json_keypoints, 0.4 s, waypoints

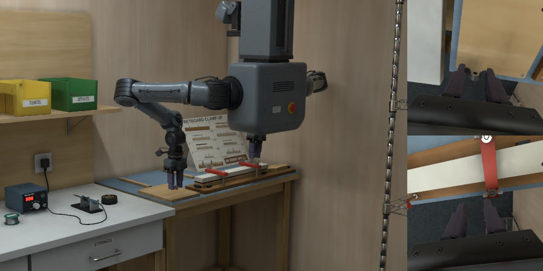R 322 -328 1034, 0 10 -100, 0 -100 -10, 33. L 334 180 967, 4 -4 -100, 1 -100 4, 38. Base. Camera -1492 1838 1588, 70 -70 -16, -71 -71 1
{"right": {"points": [322.0, -340.2, 1153.1, 322.4, -301.8, 1036.3, 322.1, -354.9, 1031.1]}, "left": {"points": [329.1, 184.4, 1087.2, 334.0, 151.1, 968.5, 333.1, 208.9, 966.3]}, "base": [0.0, 0.0, 0.000]}

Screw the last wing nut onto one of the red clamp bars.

{"right": {"points": [346.2, -262.2, 1153.7, 346.7, -204.0, 1047.4, 346.6, -235.9, 1035.4]}, "left": {"points": [336.9, 146.9, 1107.1, 352.2, 97.4, 998.4, 364.3, 112.9, 994.9]}, "base": [0.1, 0.1, 0.000]}
